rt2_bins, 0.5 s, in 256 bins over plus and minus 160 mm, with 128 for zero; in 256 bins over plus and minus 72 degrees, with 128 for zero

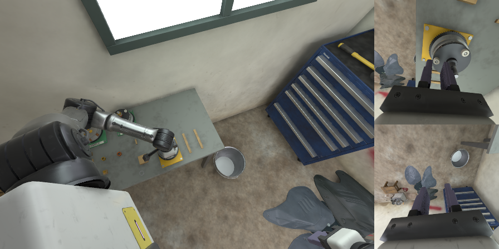R 399 -230 429, 0 0 -100, 16 99 1, 35. L 244 280 116, 0 1 -100, 23 97 1, 21. Base. Head 54 65. Camera 195 49 899, 25 34 -91, 81 -58 0

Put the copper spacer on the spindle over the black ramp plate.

0 128 128 128 128 128 128 160 128 128 162 128 128 128 198 128 128 128 128 128
